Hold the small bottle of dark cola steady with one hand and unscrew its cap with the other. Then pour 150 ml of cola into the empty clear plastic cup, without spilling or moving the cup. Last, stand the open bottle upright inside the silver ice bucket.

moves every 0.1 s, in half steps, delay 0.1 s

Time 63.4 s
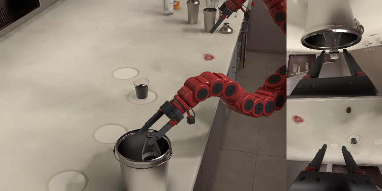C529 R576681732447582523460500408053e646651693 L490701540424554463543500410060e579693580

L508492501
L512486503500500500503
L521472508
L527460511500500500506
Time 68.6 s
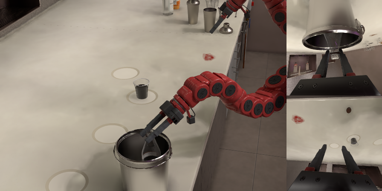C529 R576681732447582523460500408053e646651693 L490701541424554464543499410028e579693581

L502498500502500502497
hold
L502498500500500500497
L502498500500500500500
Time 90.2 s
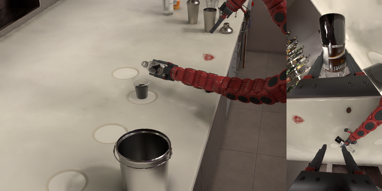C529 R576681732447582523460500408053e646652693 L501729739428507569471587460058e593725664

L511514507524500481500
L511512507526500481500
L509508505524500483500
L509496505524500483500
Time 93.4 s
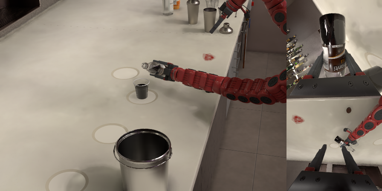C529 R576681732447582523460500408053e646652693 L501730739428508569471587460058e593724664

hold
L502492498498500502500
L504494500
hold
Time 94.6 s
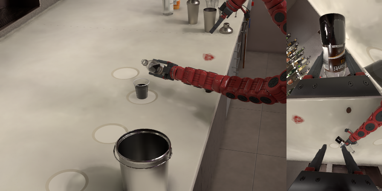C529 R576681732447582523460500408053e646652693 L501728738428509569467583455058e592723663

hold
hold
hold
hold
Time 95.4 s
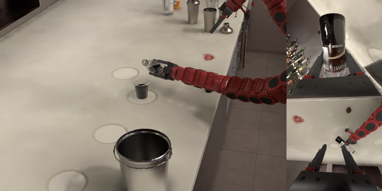C529 R576681732447582523460500408053e646652693 L501728738428509569467582454058e593723663

L511472404487500512500
L509468384484496514500
L503474373484492514500
L501476367482486516500
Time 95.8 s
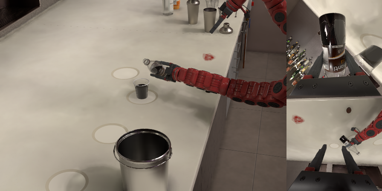C529 R576681732448582523460500408053e646651693 L503725725428510569463578449058e599727661

L494482364482482516500
L490486362480480516500
L482490365480478514500
L474492364477476513500e500512464
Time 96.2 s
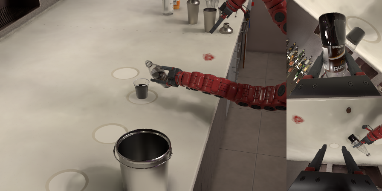C529 R576681732448582523460500408053e646651693 L503722705422511562461569439058e603730656

L464488363478474515500e491508461
L458490366475474513500
L452492365475472513500
L450492367475472511500
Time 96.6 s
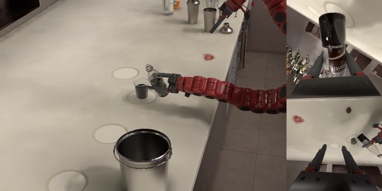C529 R576681732447582523460500408053e646651693 L498722684414512550465558426058e603732650

L448490367475472511500
L448490365473472509500
L448488367473472509500
L450490367473472507500
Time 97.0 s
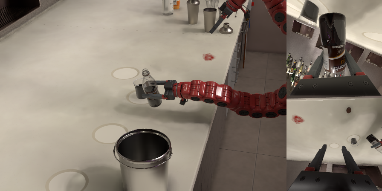C529 R576681732447582523460500408053e646652693 L490722664408513536473545415058e599733642

L452492367475472507500
L452496367474472505500
L454496366474474503500
L454496366474474503500
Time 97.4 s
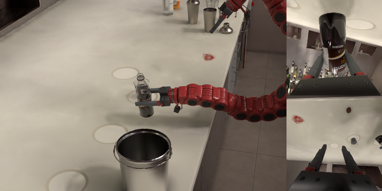C529 R576681732447582523460500408053e646652693 L482721643403514520485531406058e593732634

L458496364474474501500
L460500366474474501500
L460502366476476499500
L462500367476476501500
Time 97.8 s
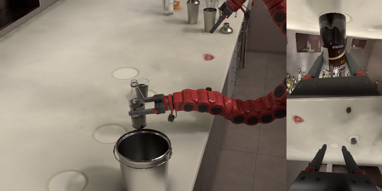C529 R576681732447582523460500408053e646652693 L474721623401514505498517401058e588731625

L467506375478480499500
L475518390482482498500
L482522414486486498500
L489530439490490499500
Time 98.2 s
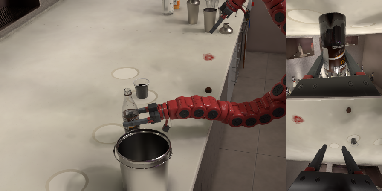C529 R576681732447582523460500408053e646652693 L468723603401514492509505401058e583729616

L496536464
L502532482
L503526494
L504518498500500498522
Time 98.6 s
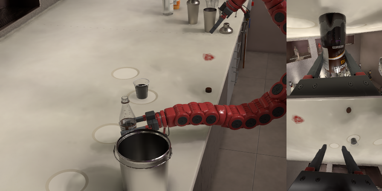C529 R576681732447582523460500408053e646652693 L466728596402513487513500401058e582729612

L504506500
hold
hold
hold
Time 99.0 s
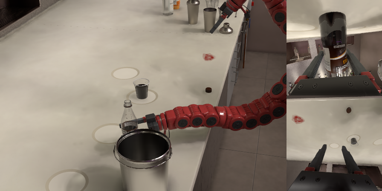C529 R576681732447582523460500408053e646652693 L466730595402514487514500401079e582730612

hold
hold
hold
hold
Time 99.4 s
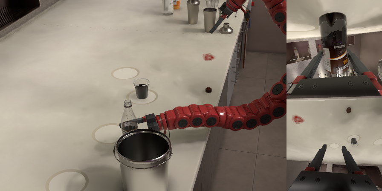C529 R576681732447582523460500408053e646652693 L466730595402514487514500401080e582730612

hold
L500498498
hold
hold
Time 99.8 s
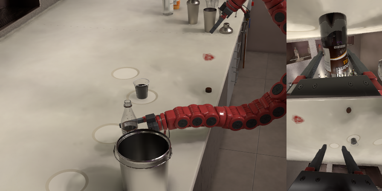C529 R576681732447582523460500408053e646652693 L466730595402514487513500401080e582730612

hold
hold
L504486500500500498500
L504472500502500496500
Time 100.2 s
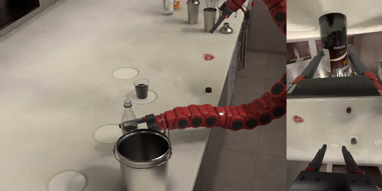C529 R576681732447582523460500408053e646652693 L466731595402514487514500401080e582730612

L506450499501500490500
L506434499502500484495
L508418499503500477500
L508410499503500473500
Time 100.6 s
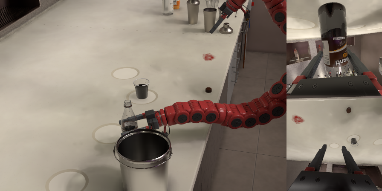C529 R576681732447582523460500408053e646652693 L467724595403520487513500401080e580724612

L508410501504500467495
L510414501506500461500
L512420503505500459495
L514424500505500459500
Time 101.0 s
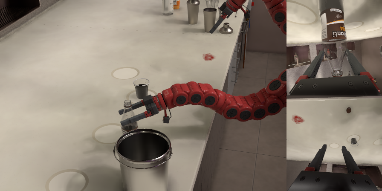C529 R576681732447582523460500408053e646652693 L467713595407533487513500401071e575713611

L514442502504500463495
L512452501505500471500
L508472501504500481494
L506484499
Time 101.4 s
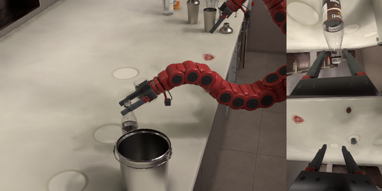C529 R576681732447582523460500408053e646652693 L469703596415551488514500401061e568696610

hold
hold
hold
hold
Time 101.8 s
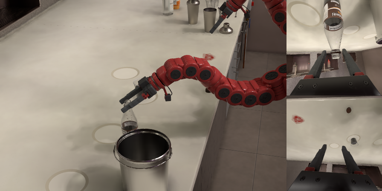C529 R576681732447582523460500408053e646652693 L469702596417555489514500401055e567692609

hold
L502494498
hold
hold
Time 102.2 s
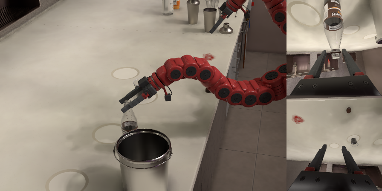C529 R576681732447582523460500408053e646652693 L469702596417555489514500401055e567692609

L506496497
L510496497
L513496494498500500500
L513496492
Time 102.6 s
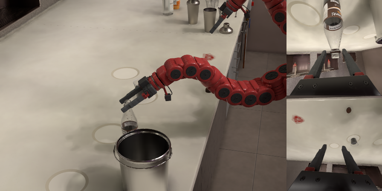C529 R576681732447582523460500408053e646652693 L469701596417555489513500401055e567692609

L511496495
hold
hold
L504498498500500500497
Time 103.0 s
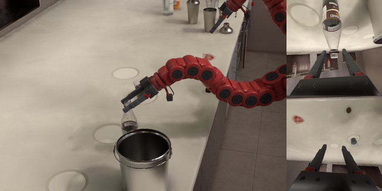C529 R576681732447582523460500408053e646652693 L471701595417555488513499401055e568693609

hold
hold
L502496500500500500497
hold
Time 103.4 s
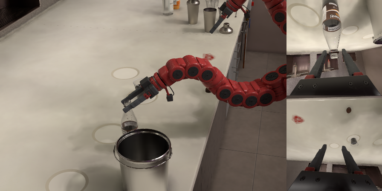C529 R576681732447582523460500408053e646652693 L471701595417555488513499401052e568693609

L502496500500500500497
hold
L504496498500500502497
hold
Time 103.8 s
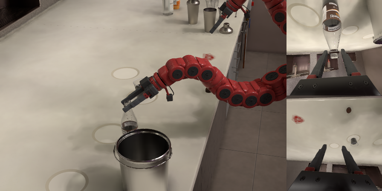C529 R576681732447582523460500408053e646652693 L471701595417555488513499401046e568692609

L504496500500500500497
L502496500500500500500
L502496500500500500497
hold
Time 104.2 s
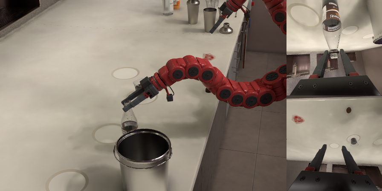C529 R576681732447582523460500408053e646652693 L471701595417555488513499401040e568693609

L504496500500500500497
hold
L504496500500500500497
hold
